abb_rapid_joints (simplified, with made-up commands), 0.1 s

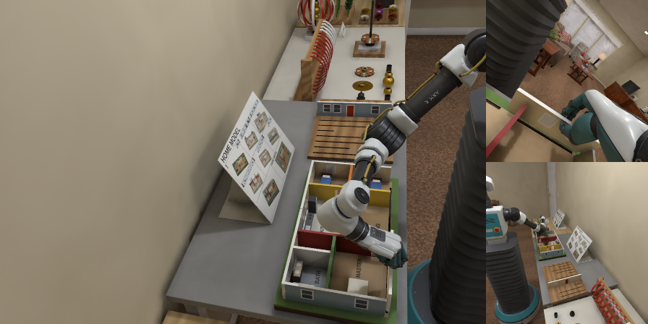R joints 16 43 78 91 -100 -90, 397 -366 118, 3 22 -97, 0 97 22, 3, tips 16 39 123, 24 57 126, 7 57 125, -10 40 63, -21 39 57. Torso joints 449. Base. Camera 1163 -436 1078, -73 -29 -62, -27 95 -12
MoveAbsJ [16.5,42.8,78.2,91.5,-99.8,-90.3], v10, fine, tool0;
g_MoveTo 2.7;
Set_thumb [15.8,39.0,123.1];
Set_index [24.3,56.6,126.1];
Set_middle [6.9,56.9,125.4];
Set_ring [-9.9,40.3,63.1];
Set_little [-20.9,39.0,56.5];
Set_torso [448.9];
Set_base [0.0,0.0,0.0];

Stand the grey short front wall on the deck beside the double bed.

MoveAbsJ [16.3,42.8,77.2,91.6,-99.3,-92.2], v50, fine, tool0;
g_MoveTo 0.0;
Set_thumb [17.8,57.0,115.3];
Set_index [22.7,48.6,123.2];
Set_middle [6.1,49.1,121.7];
Set_ring [-10.0,40.4,63.1];
Set_little [-20.6,39.7,57.0];
